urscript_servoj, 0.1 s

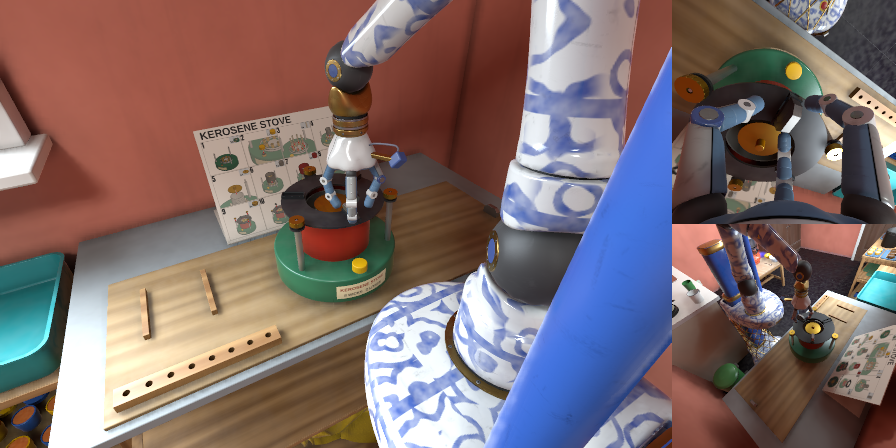R joints 37 11 50 124 -11 51 -70, 396 51 994, -2 -1 -100, 1 100 -1, 54, tips 0 -34 147, 30 18 146, -30 18 146. Torso joints 540. Base. Camera -107 336 1366, 73 -36 -58, -46 -89 -3
servoj([0.6460, 0.1836, 0.8672, 2.1608, -0.1846, 0.8941, -1.2285])
rq_move(158)
set_thumb([0.000, -0.034, 0.147])
set_index([0.030, 0.018, 0.146])
set_middle([-0.030, 0.018, 0.146])
set_torso([0.540])
set_base([0.000, 0.000, 0.0000])

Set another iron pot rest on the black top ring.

servoj([0.5778, 0.1834, 0.8637, 2.1613, -0.2599, 0.9019, -1.1239])
rq_move(178)
set_thumb([0.000, -0.031, 0.146])
set_index([0.026, 0.016, 0.145])
set_middle([-0.027, 0.016, 0.145])
